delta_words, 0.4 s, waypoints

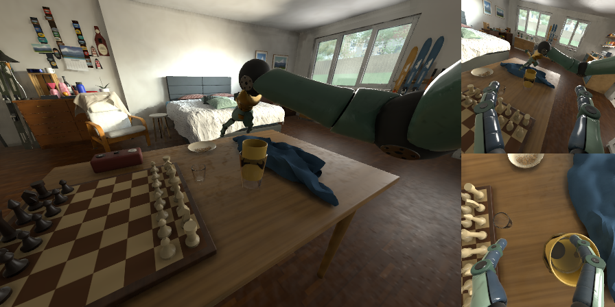R 16 139 438, -19 84 51, 93 -1 37, 73, tips 0 -42 97, 0 41 97. L -189 -8 121, 67 7 74, 74 -18 -65, 83, tips 0 50 96, 0 -49 97. Camera 1071, 0 43 90, 100 0 0

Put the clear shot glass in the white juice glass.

R left 111 down 62 away 17 tipnear 2 ccw 6 open 1t500500500i500500500 L right 0 tipaway 0
